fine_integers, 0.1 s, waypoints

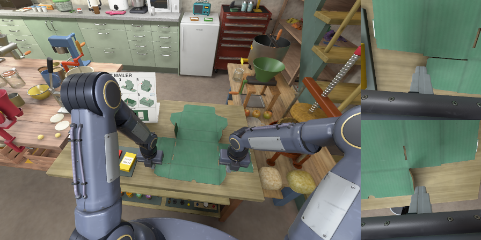R 412 -129 78, 0 -1 -100, 6 -100 1, 0. L 390 222 13, 0 1 -100, 7 -100 -1, 0. Base. Head 11 47. Camera 50 16 740, 67 14 -73, 20 -98 0
41233,-12854,7793,31332,906,-2,0,38960,22174,1269,-31345,-1022,36,0,0,0,0,2001,8119

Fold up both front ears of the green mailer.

40939,-7004,5357,31401,855,-86,0,39034,22092,1275,-31410,-888,23,46,-47,67,6,1914,8120
